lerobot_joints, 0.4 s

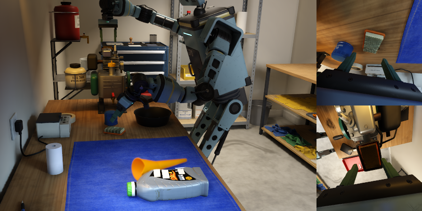R joints 129 14 -96 56 -73 100 -46, 596 -120 1158, -1 0 -100, 100 -2 -1, 68. L joints 44 34 -1 82 50 -78 150, 591 421 858, 50 -26 -83, 45 89 0, 75. Torso joints 461. Base. Camera 685 1890 1353, -19 -94 -29, -98 19 2
{"right_j1.pos": 129.1, "right_j2.pos": 13.8, "right_j3.pos": -95.5, "right_j4.pos": 55.9, "right_j5.pos": -73.3, "right_j6.pos": 100.3, "right_j7.pos": -46.5, "right_grip.pos": 62, "left_j1.pos": 44.5, "left_j2.pos": 34.2, "left_j3.pos": -1.1, "left_j4.pos": 82.0, "left_j5.pos": 50.1, "left_j6.pos": -77.6, "left_j7.pos": 150.3, "left_grip.pos": 68, "t1.pos": 460.6, "forward.pos": 0.0, "left.pos": 0.0, "turn_left.pos": 0.0}

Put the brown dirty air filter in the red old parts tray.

{"right_j1.pos": 129.0, "right_j2.pos": 13.6, "right_j3.pos": -95.7, "right_j4.pos": 55.5, "right_j5.pos": -73.9, "right_j6.pos": 99.9, "right_j7.pos": -47.4, "right_grip.pos": 62, "left_j1.pos": 44.5, "left_j2.pos": 34.1, "left_j3.pos": -1.1, "left_j4.pos": 81.9, "left_j5.pos": 50.1, "left_j6.pos": -77.6, "left_j7.pos": 150.2, "left_grip.pos": 68, "t1.pos": 460.7, "forward.pos": 0.0, "left.pos": -0.1, "turn_left.pos": 0.0}
